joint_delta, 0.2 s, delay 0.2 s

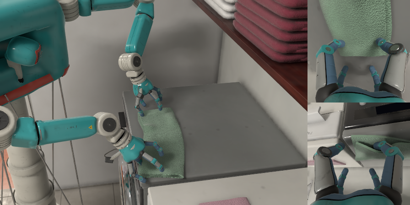R joints 62 4 -69 58 34 -47 -4, 565 94 888, 53 37 -76, 4 89 45, 87, tips 0 -50 123, 52 0 122, 0 50 123, -50 0 123. L joints 71 77 -115 128 -146 60 -10, 350 396 883, 32 22 -92, -14 -95 -27, 94, tips 0 57 121, 49 0 123, 0 -50 123, -50 0 123. Torso joints 544. Camera 1036 -570 1619, -49 70 -52, 82 58 0

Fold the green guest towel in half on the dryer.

R498507500515496493505501t500500500i502500501m500500500r499500500 L499500501509496508505494t500494502i500500500m500500500r500500500
